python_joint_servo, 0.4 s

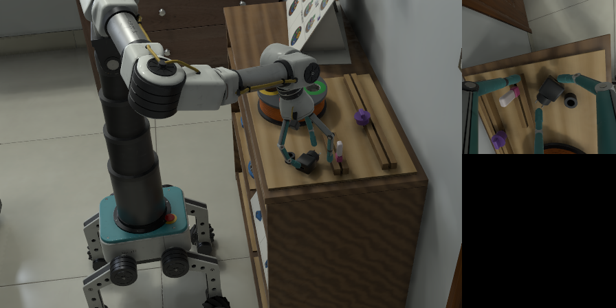R joints 54 79 -71 107 -112 64 77, 478 -408 62, 27 -5 -96, -67 71 -23, 79, tips 0 -46 199, 39 23 200, -40 23 199. Torso joints 448. Base. Camera 113 -1674 1174, 9 76 -64, 99 -16 -5
arm.servo_j([0.951, 1.387, -1.240, 1.859, -1.956, 1.110, 1.339])
arm.gripper.move(0.079)
arm.move_thumb(0.000, -0.046, 0.199)
arm.move_index(0.039, 0.023, 0.200)
arm.move_middle(-0.040, 0.023, 0.199)
torso.move(0.448)
base.move(0.000, 0.000, 0.000)

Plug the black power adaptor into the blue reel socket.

arm.servo_j([0.855, 1.547, -1.274, 1.860, -1.726, 0.737, 0.818])
arm.gripper.move(0.062)
arm.move_thumb(0.000, -0.036, 0.198)
arm.move_index(0.028, 0.016, 0.199)
arm.move_middle(-0.029, 0.017, 0.198)
